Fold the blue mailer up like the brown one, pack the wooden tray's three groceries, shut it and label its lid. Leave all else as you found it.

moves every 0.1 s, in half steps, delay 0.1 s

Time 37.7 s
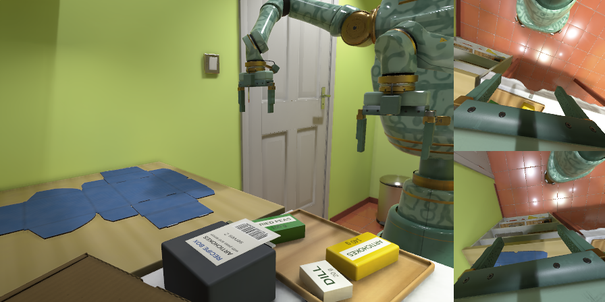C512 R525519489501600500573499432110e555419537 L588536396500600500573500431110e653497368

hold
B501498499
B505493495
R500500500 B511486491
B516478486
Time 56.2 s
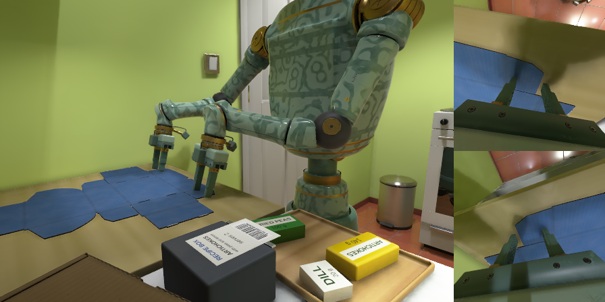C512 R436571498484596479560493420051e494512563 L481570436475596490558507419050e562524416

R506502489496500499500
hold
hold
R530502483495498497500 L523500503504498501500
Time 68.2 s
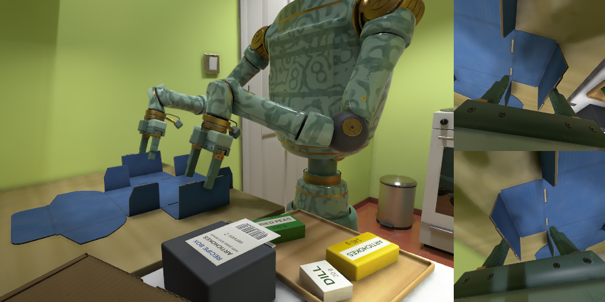C512 R429556480477594474562493422080e487512550 L483555411469594484560506420079e568525404

R474506526511502508500 L519508465489498492500
R492500511
hold
R500500500500500500460 L500500500500500500460
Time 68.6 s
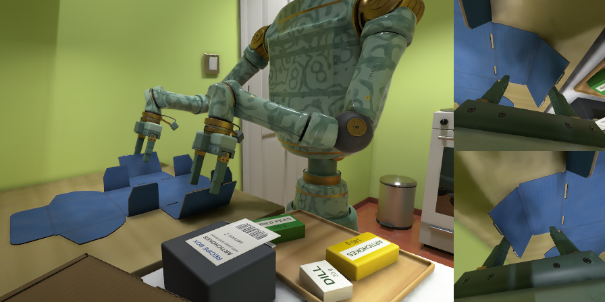C512 R426557484474594479561499421080e486511551 L486556406473594479561500421079e568524402

R500500498500500500460 L500500500500500500460
R502500498500500500460 L500500500500500500460
R502500500500500500460 L500500502500500500460
L500500502500500500465
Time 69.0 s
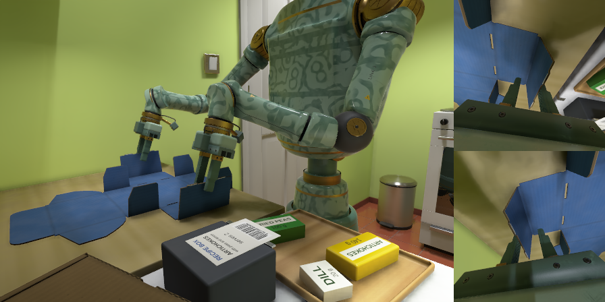C512 R425557484473594479561500421004e486511551 L486556406473594479561500421005e568524402

hold
hold
hold
R529486479498502500500 L520486485
R559470461 L542472467
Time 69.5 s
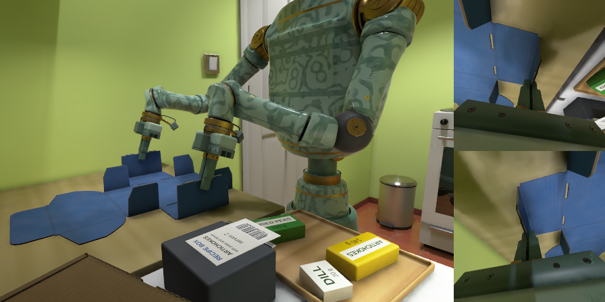C512 R427556483473594479561500421002e487511551 L487555405473594478561499420002e569525402

R575462448498504498500 L553464462502502500500
R577462446 L553464462
R575466446 L549464466502502502500e539504478
R571466447496502499500 L544462471
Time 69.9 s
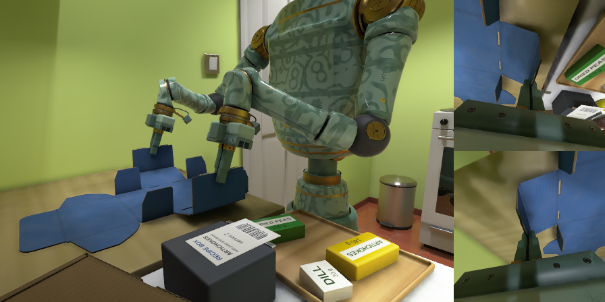C512 R442549473472594481559501420002e488513547 L498548397473594478559499419002e578526398

R557458449 L519456495
R541450453 L489452524502500500500
R533454454 L470454543
R533464452 L465462550
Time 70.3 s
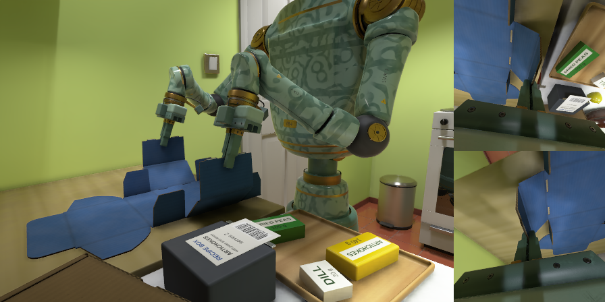C512 R451540463472594481559501419002e486513539 L498538399473594478559498419002e573526403

R533474454 L469474547
R530484459 L472484541
R518494475 L482492525504500501500
R505500493 L495500507e497498492
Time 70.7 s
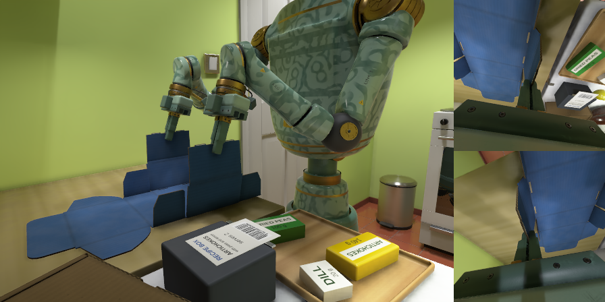C512 R457536456472594481559501419002e485513532 L493534407473594479559499419002e566526411

R487508518 L515508479
R472518539 L530518459
R467530546 L533528454
R472534541500502498534 L530534459502500500534
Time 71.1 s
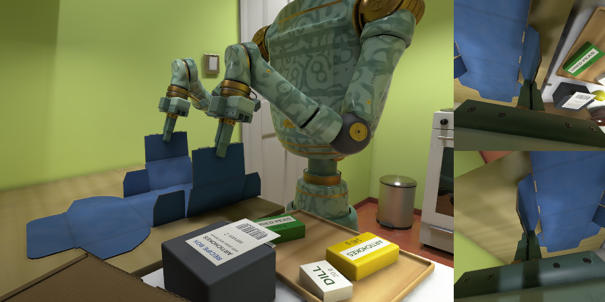C512 R452539462472594480559500420002e486513538 L497537400472594479559499419002e572526404

R484524525500502498500e512508523 L518526475
hold
R498500502
hold
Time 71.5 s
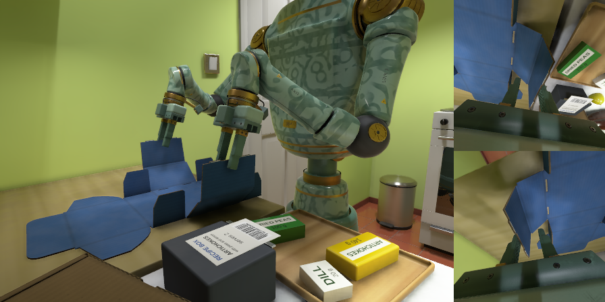C512 R450542465473594480559499419036e487514541 L500541397472594480558500419036e576527400

hold
hold
R498466502 L504464497e482498513
R497430505 L501428496e468472462
R500430500500492502500 L502428502496506501500e474446409
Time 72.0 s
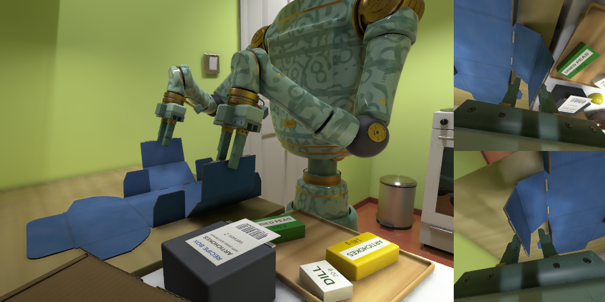C512 R449537466473594480559499419036e484511541 L500536397472594481558500419036e573525398

R508464489502480502500 L506464515491518497500e491452414
R517490479504468501500 L509496535491530495500e499474456
R521502477505464503500 L508510549489536496500e498484476
R524506474505462503500 L509514557487538494500e497484478
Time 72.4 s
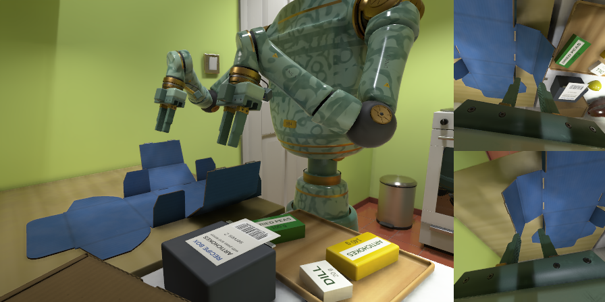C512 R451530463475594477571502430036e482510538 L501530402471593479545494411036e572517386

R526508470505462503500 L511516557487536494500e491482481
R525508468503462504500 L511516559487536496500e487480482
R526510470503462504500 L509516559489538496500e481478483
R528512469504462501500 L509514557489538494500e476476486
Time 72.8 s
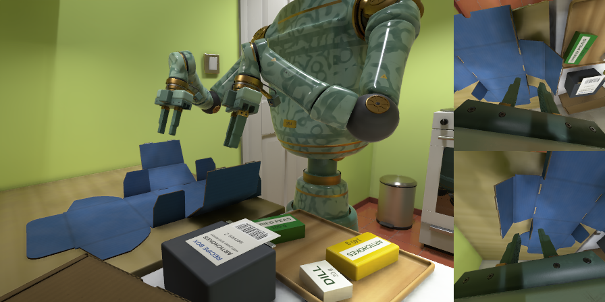C512 R456532457480594473588505452036e483511535 L503533414468592478520484403036e569513382

R528512469504462501500 L508514555489536494500e472474488
R528516469505462503500 L510516553489536496500e473480498
R524518472503464504500 L509516547487538496500
R524524472502462502540 L509520547487538496522
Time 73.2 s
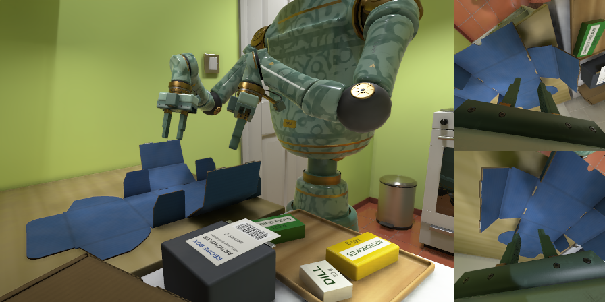C512 R462535450486595471597508478036e485512531 L505537425466591478493474404036e563510382

R520528475500462500540 L509524545489536494500
R521536477497462496540 L509532545489536494500
R519540477497464494531 L509540543487536496500
R517544477497464494500e520516487 L510550541487538496500
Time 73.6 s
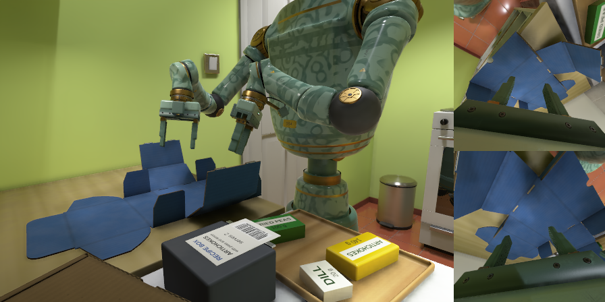C512 R466542445496595468600507506093e487514528 L506543435464591480467467412058e563513387

R517548479495464495500 L510554537487538496500
R517552479495462493500 L509554533489536496500
R515556479497462492500 L511552531489536496500
R517554477497462494500 L508548525487536496500
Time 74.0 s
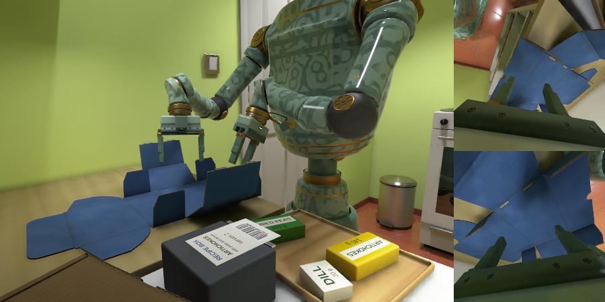C512 R470553440509593465595502532100e490517524 L508554442461590481444461427058e563515389

R517550479495462495500 L507542521487536496500
R515546481495466495500 L500546514491528495500
R510542486497474496500 L490560503
R507542491498484498500 L489556496500504500500
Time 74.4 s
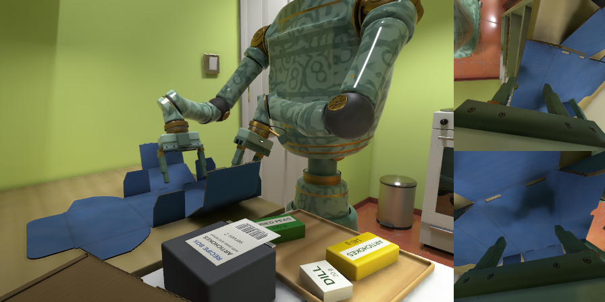C512 R473563436522592467584500555100e492517519 L509564446460590483428457445058e562515390

R503548495 L495530497
R502542500500498500500 L493506493
R502522502 L482500487
R502518502 L477502483
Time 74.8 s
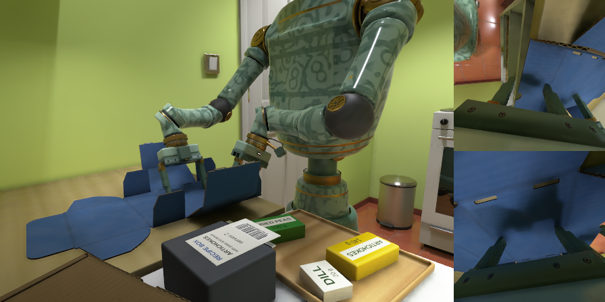C512 R473570435525591467581500559100e493517517 L507570445459590483428457446058e562514389

L486500490
hold
R502518502 L493498495
hold
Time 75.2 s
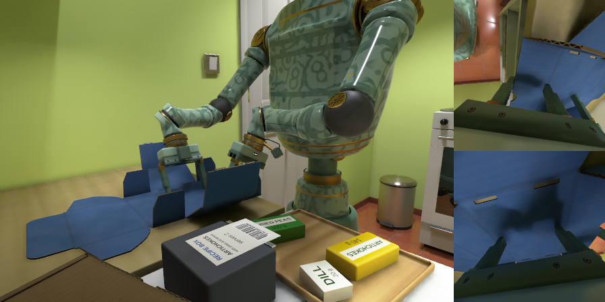C512 R473570435525591467581500559100e493517517 L505571444460590484427458446059e561514389

L493492495500498502500e495494493
L493478493503500504500
L491464491503500508500
L486452488504500512500
L479444485504500516500
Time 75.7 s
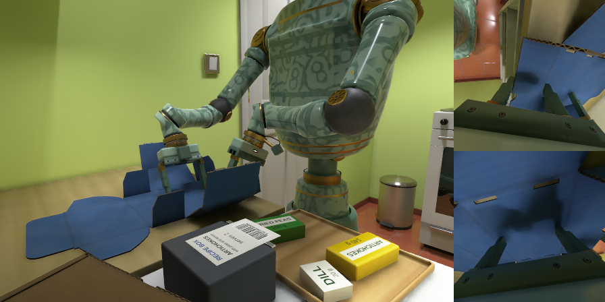C512 R473570435525591467581500559100e493518517 L505566443457589486428457445059e561512386

L473442480502502516500
L468452475506502511500
L461464470512502502500
L456480464521504493500e496458460
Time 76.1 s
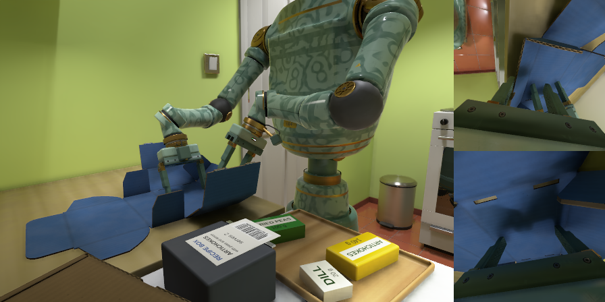C512 R473570435525591467581500559100e493518517 L500556440450586491431454444058e562507380

L452494463526506486500e496456462
L457504468525506480500e494464473
L466512475525504476500e488472486
L491516491524504472500
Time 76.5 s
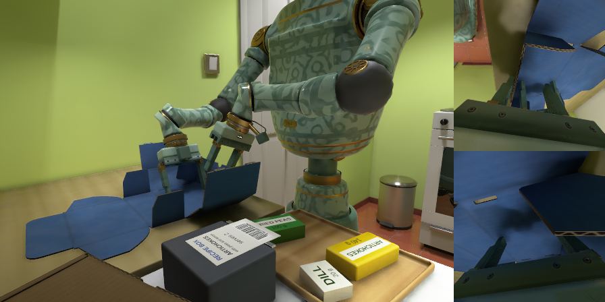C512 R473570435524591467581500559100e493518517 L492555434461592509424474441058e560499374

L524514511522504472500
L537510517517504477500
L524506509
L506502501
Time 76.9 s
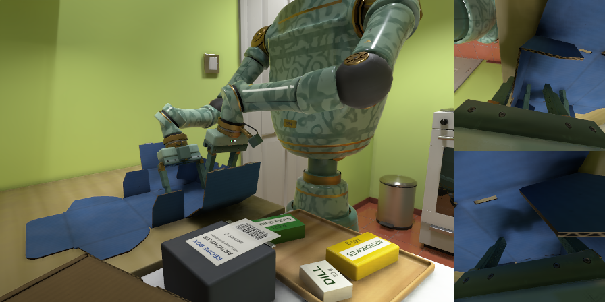C512 R473570435524591467581500559100e493518517 L496558436478595523419495441058e560498373

hold
L500500498500500498460
L500500498500500498460
L498500498500500500460
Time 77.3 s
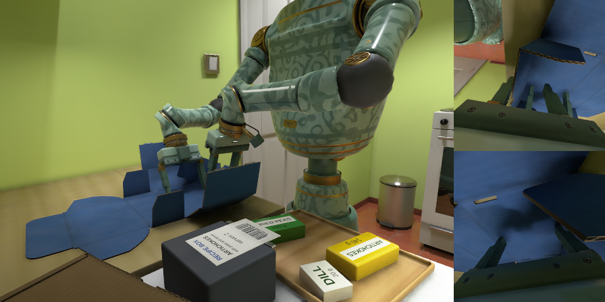C512 R473570435524591467581500559100e493518517 L496558436479595523419496441040e560498373

L497500496500500500475
hold
L497500496
hold
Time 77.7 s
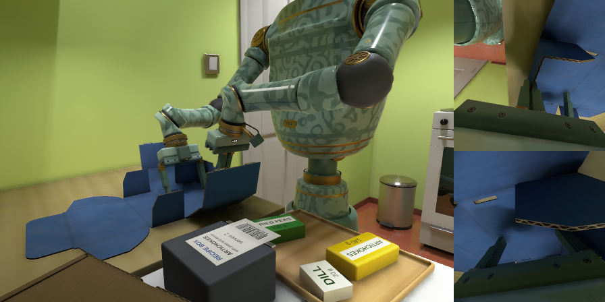C512 R473570435525591467581500559100e493518517 L496558436479595523419496442002e560498373

hold
R473494508506502513504
R441474511510504527500
R424466504511504535500
R428476495511504535500
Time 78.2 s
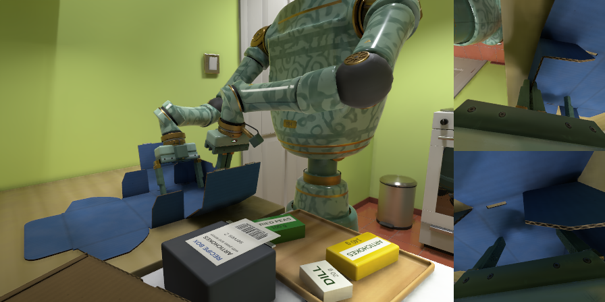C512 R465567436513595471582506558104e490515517 L496558435479595522419496441002e560498373

R425488485514504536500
R420496480514504536500
R420496480511504535500
R430498491508504529500
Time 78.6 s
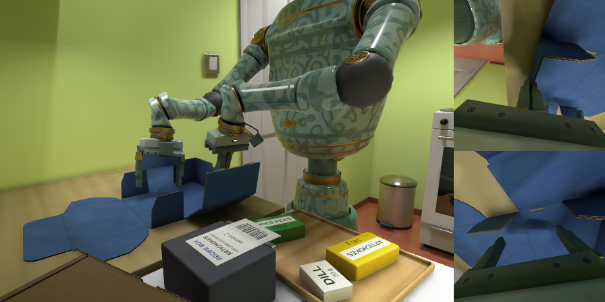C512 R449565433488597480579521557104e487509508 L496558435479595522419496441002e560498373

R442498515505502519500
R457500537
R483500537502502500500
R508500525503502495500
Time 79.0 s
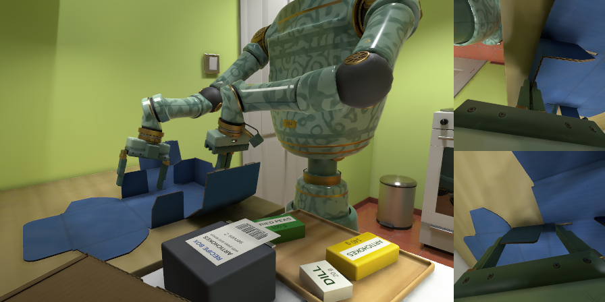C512 R438565437477596484577528557104e485508510 L496558435479595522419496441002e560498373

R519500515503500495500
R520500513
R520494513503500495500
R518486513507500491500
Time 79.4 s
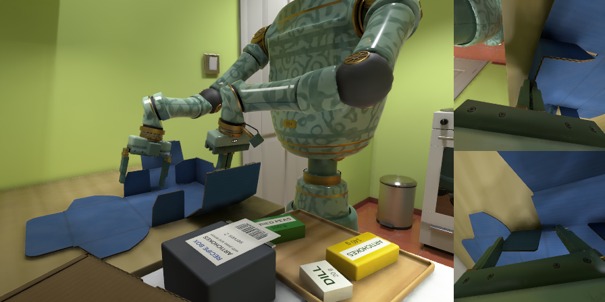C512 R441564440479597485578526557105e485509513 L497558436480595524418497443002e560498373

R519478515510500484500
R521470515513500480495
R525464518517500477500
R527460520518500475491
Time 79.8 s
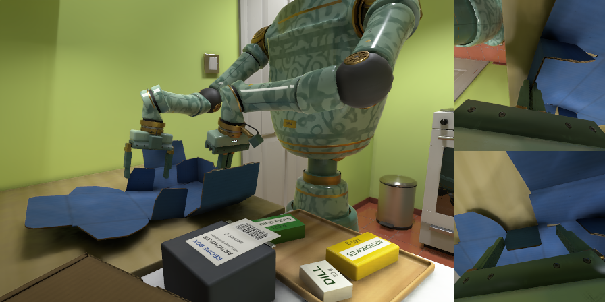C512 R444559443489599492580514558101e483506511 L497558436481595524418498443003e560498373

R530462522515500478500
R532470523513498482486
R532482523
R534494523502500498494
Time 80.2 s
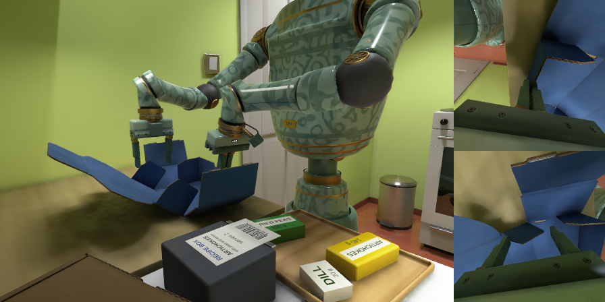C512 R449551447501600501581498559080e482505510 L497558436481595524418498443003e560498373

R536502523e513528532
R534510523500500500500
R533516519
R531520516502500498487
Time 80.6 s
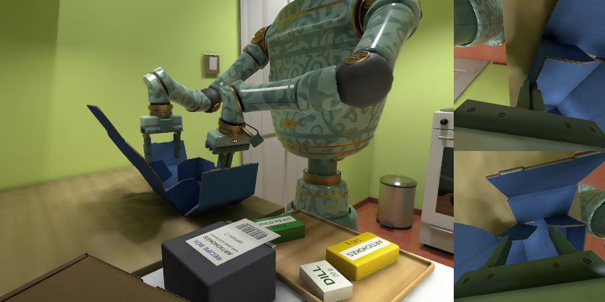C512 R456550451499600500581501559075e484509517 L497558436481595524418497443003e560498373

R526524510
R519524507503500495492
R515522506
R512514502
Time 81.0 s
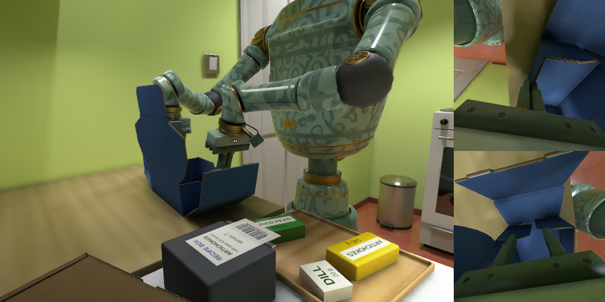C512 R460552453499600500581501559053e485511519 L497558436480595523418497443003e560498373

R514514502
hold
hold
hold
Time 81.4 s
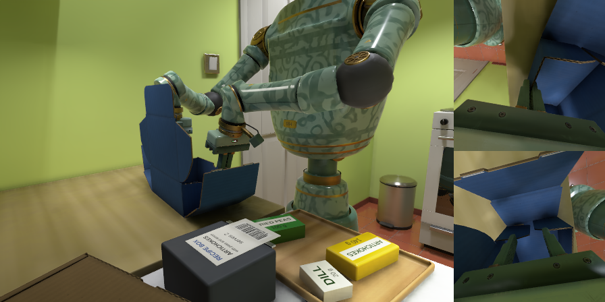C512 R461552453499600501581500559053e485511519 L497558436480595523418497443003e560498373

L495500497500494502521
hold
hold
R507514503500500498500 L498500500500498500500
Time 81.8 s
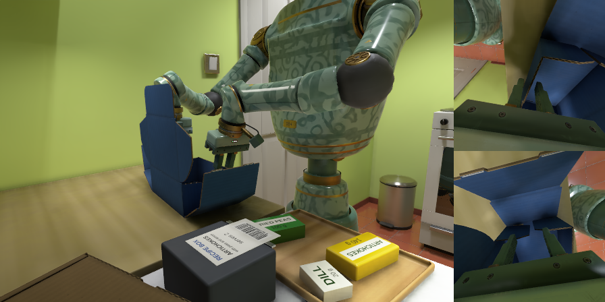C512 R461552453500600501581500559053e485511519 L496558435479595523419496441024e560498373

L500492500500496500500
L502460500502484498500
L505426495503470495500
L509420480505464495500
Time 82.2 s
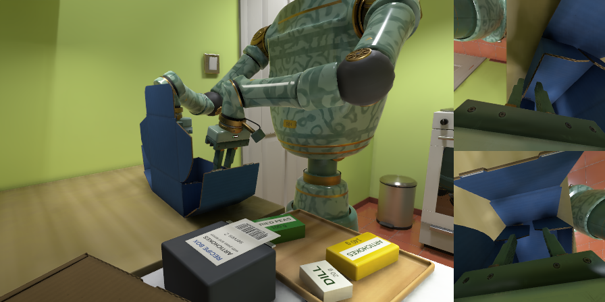C512 R461552453500600501581499559053e485511519 L497550435478595522426498432024e559495371

L511432464505462495500
L514444445505462495500
L516450431505462495500
L518456420505462495500
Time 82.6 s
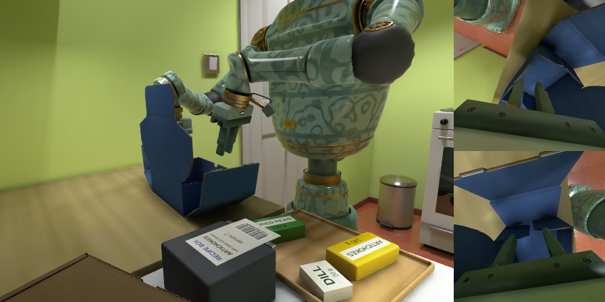C512 R461552453500600501581499559053e485511519 L500538424475595519448503415024e565486363

L521458414503462493500
L523468413503462495500
L524480417505462495500
L526492419505462495500
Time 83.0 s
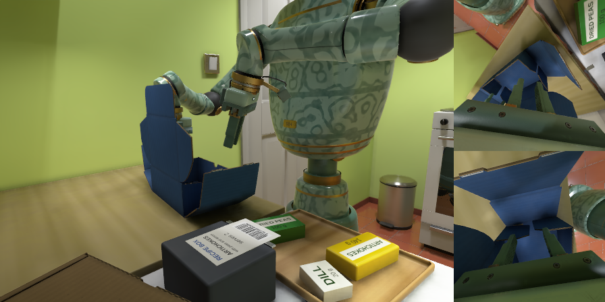C512 R461552453500600501581499559053e485511519 L504531406474595515473508404024e577479355

L526498419503462495500
L530502417503462493500
L530504417505462493500
L527508423505462495500
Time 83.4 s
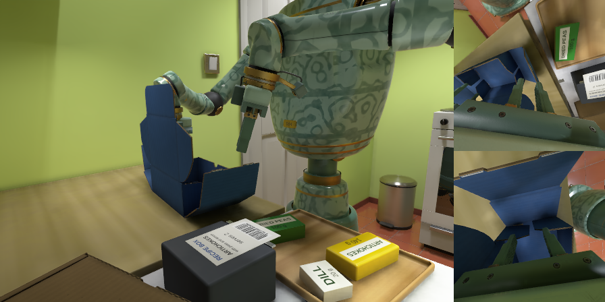C512 R461552453500600501581499559053e485511519 L510531389474596511501511401024e590476351

L522514434503462495500
L520534444503462495500
L519554453503462495500
L513574468503462495500
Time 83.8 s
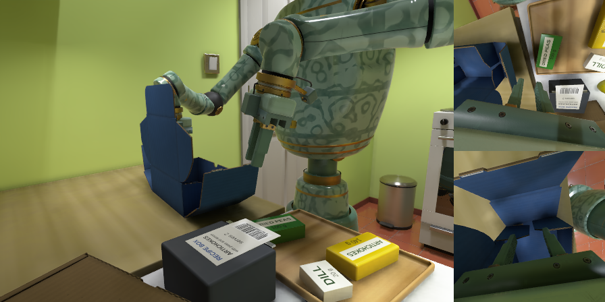C512 R461552453500600501581499559053e485511519 L515538376475597507529514405024e597476351

L509584482503462495524
L505582493506466497500
L500566502510472500500
L489526518520484509500
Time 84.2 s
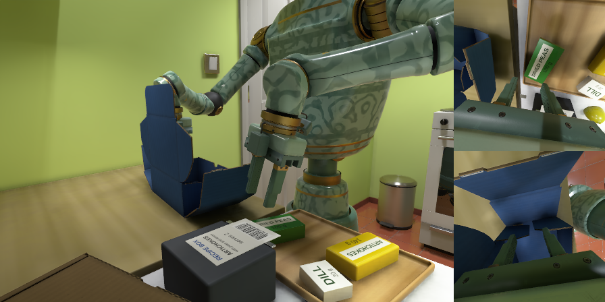C512 R461552453500600501581499559053e485511519 L516554374476597506552518416048e597482353

L477490534527496518524
L470476545530502522500
L466480554532504523500
L462488558532504523500
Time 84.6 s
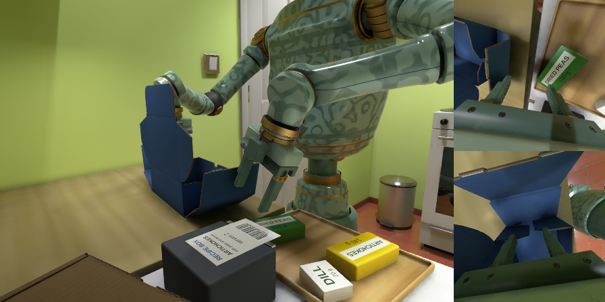C512 R461552453500600501581499559053e485511519 L510552383463589525548542423072e599484353

L459494561530504522500
L454504570525504518500
L452512572521502515500
L456512567514500510500
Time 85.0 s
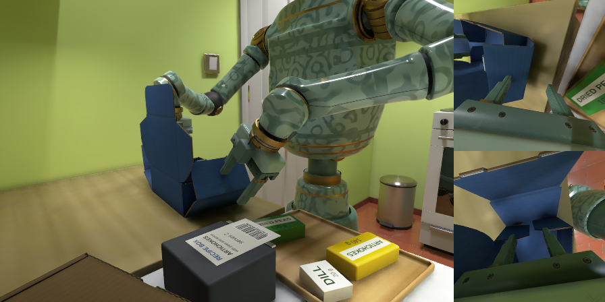C512 R461552453500600501581499559053e485511519 L501552397452577542540562432072e595491356

L462506556
L469494549
L472486543498502498500
L475484538489500492500
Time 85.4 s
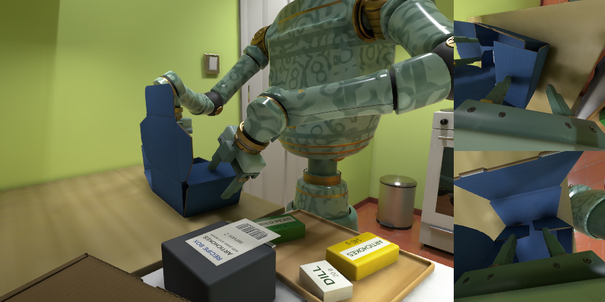C512 R461552453500600501581499559053e485511519 L494551407451575544539564433072e588495359

L475488536479498483500
L475494534473496480500
L476500530468496479500
L485508519468496479500
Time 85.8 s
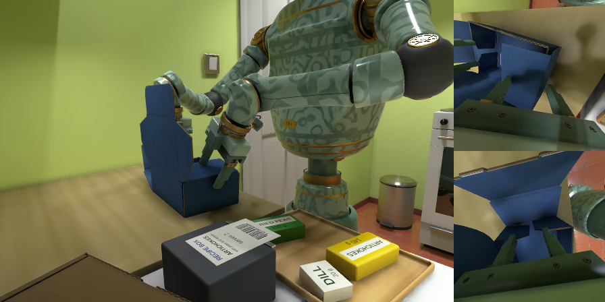C512 R461552453500600501581499559053e485511519 L489550414461588528547545424072e573494363

L493514509468498479484
L497520505468498477500
L497524505468496477500
L497530505470496478500
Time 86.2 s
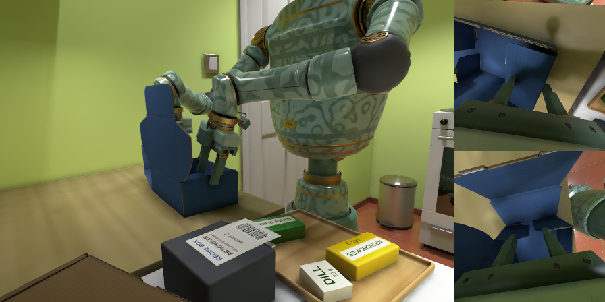C512 R461552453500600501581499559053e485511519 L488554415476597505554518418056e559491369

L500536498473496482491
R504514501 L498536488473498494500
L497532480471498507490
L498532472472498514490
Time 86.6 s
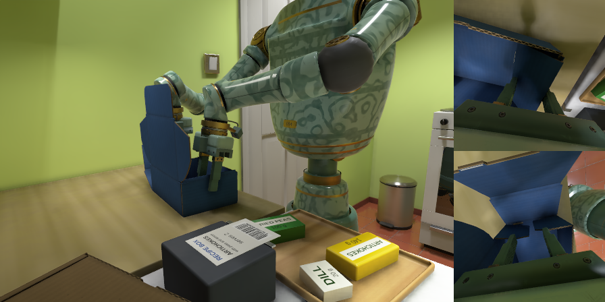C512 R461552453500600501581500559053e485511519 L488560412481597484556497418038e552492375

L499536470474498514483
L500528474479498507500e498508510
L501530482484496498493
L500518488491498495500
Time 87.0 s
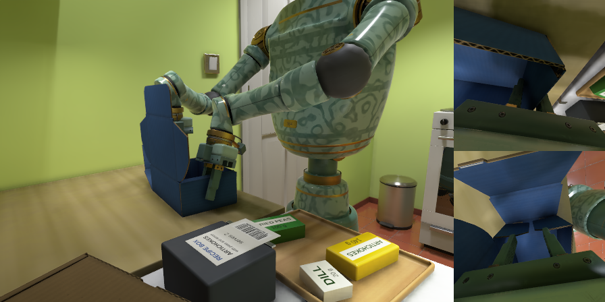C512 R461552453500600501581500559053e485511519 L488564408475592470558489419021e551493377

L501516492495498497490
L501514494
L499514496
hold
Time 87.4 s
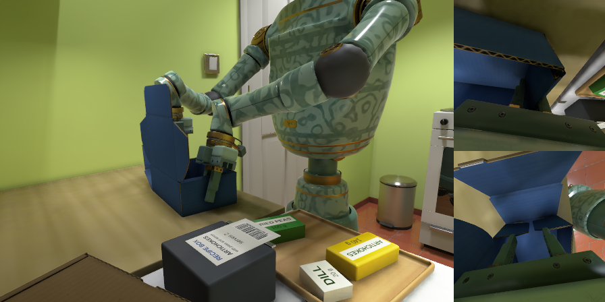C512 R461552453500600501581500559053e485511519 L488565408475592470557489419016e552494377

hold
L499522496495496497508
L499530496
L500534498
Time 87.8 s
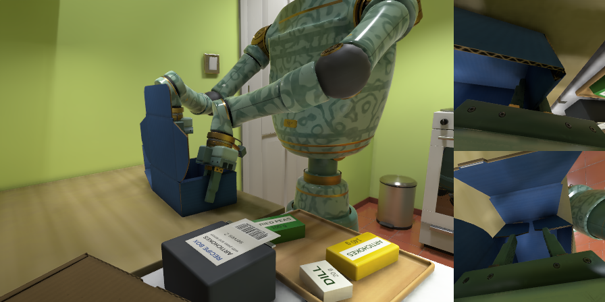C512 R461552453500600501581500559053e485511519 L487566408475592469557488419018e552494377

L500530498497496496508
L500526500
L500522500
L500522500
